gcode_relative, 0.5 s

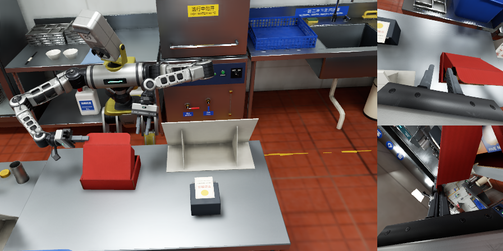R 452 -93 992, 8 100 0, -47 4 -88, 2. L 467 164 1026, 63 -18 -75, -19 -98 7, 30. Base. Camera 1526 370 1867, -79 0 -61, 3 100 -5

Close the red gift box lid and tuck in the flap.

T1 G91 G1 X-3.0 Y0.0 Z-9.9 A-1.8 B-19.8 C0.2 S0.0
T2 G91 G1 X49.5 Y-66.5 Z27.8 A3.7 B14.5 C-2.3 S30.3
